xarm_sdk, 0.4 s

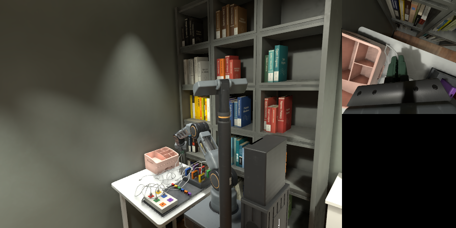R 620 -251 149, 24 -41 -88, -87 -49 -1, 3. Base. Camera -495 832 762, 74 -65 -18, -67 -74 -6
arm.set_servo_cartesian([619.9, -250.6, 149.2, -179.7, -28.1, -60.6])
arm.set_gripper_position(26)
base.move(0.0, 0.0, 0.0)

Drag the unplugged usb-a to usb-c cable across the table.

arm.set_servo_cartesian([609.8, -256.9, 90.1, -179.9, -17.4, -63.0])
arm.set_gripper_position(17)
